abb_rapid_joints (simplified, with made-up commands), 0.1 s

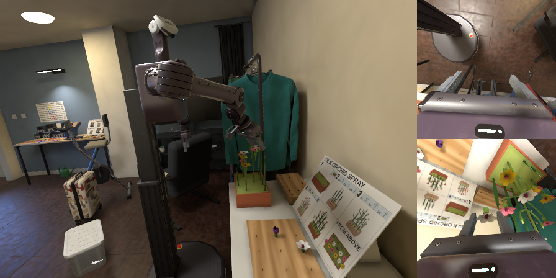R joints 84 69 -101 125 -46 -22 104, 470 -178 342, 45 28 -85, -53 85 0, 47. L joints 51 121 -134 137 -11 -28 74, 46 364 210, 0 0 -100, 0 100 0, 110. Torso joints 922. Base. Camera 310 -1070 614, -7 97 -24, 99 4 -10
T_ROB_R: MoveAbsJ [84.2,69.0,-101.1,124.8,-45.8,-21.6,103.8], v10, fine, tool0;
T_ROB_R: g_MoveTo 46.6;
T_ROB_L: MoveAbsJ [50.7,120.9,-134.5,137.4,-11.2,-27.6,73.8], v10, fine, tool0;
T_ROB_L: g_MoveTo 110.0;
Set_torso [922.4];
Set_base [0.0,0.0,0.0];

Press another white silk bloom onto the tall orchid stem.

T_ROB_R: MoveAbsJ [87.1,62.2,-97.5,124.6,-52.0,-18.8,108.0], v400, fine, tool0;
T_ROB_R: g_MoveTo 36.6;
T_ROB_L: MoveAbsJ [50.6,120.9,-134.5,137.4,-11.2,-27.5,73.8], v10, fine, tool0;
